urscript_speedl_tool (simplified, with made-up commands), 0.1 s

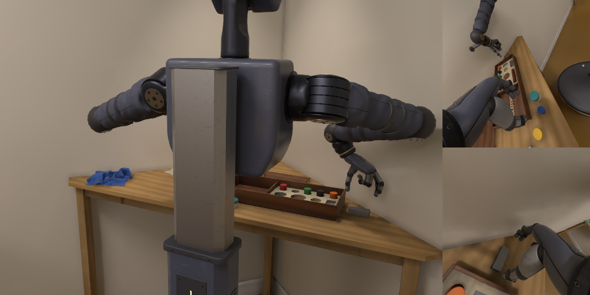R 495 456 1274, 0 100 0, 90 0 -44, 80, tips 15 -1 125, 24 94 126, 7 94 125, -9 40 66, -21 39 59. L -20 357 1363, 0 100 0, -96 0 27, 46, tips 15 -16 124, 23 -77 126, 6 -77 125, -10 -40 66, -21 -39 60. Base. Camera 550, 0 24 97, 100 -1 0

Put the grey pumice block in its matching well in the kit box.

right: speedl(in_tool([-0.009, 0.006, 0.031, 0.00, 0.00, 0.00]), a=5)
right: rq_move(43)
right: set_thumb([0.000, 0.000, 0.000])
right: set_index([0.000, 0.000, 0.000])
right: set_middle([0.000, 0.000, 0.000])
right: set_ring([0.000, 0.000, 0.000])
right: set_little([0.000, 0.000, 0.000])
left: speedl(in_tool([0.000, 0.000, 0.000, 0.00, 0.00, 0.00]), a=5)
left: rq_move(134)
left: set_thumb([0.000, 0.000, 0.000])
left: set_index([0.000, 0.000, 0.000])
left: set_middle([0.000, 0.000, 0.000])
left: set_ring([0.000, 0.000, 0.000])
left: set_little([0.000, 0.000, 0.000])
set_base([0.000, 0.000, 0.00])
